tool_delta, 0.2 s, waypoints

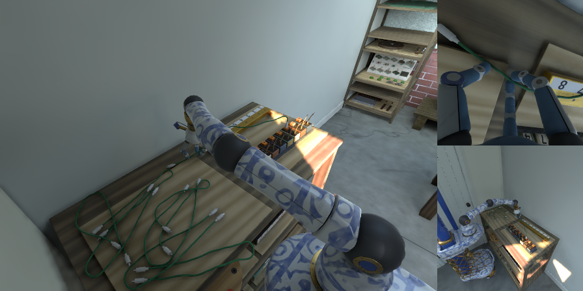R -114 657 777, -5 99 16, 83 -5 55, 29, tips 0 -46 147, 9 5 147, -10 5 147. Base. Camera 1537, -2 63 78, 100 3 0

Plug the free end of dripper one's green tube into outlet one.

R505477495517499509499t500500500i499500500m501500499 B500500500
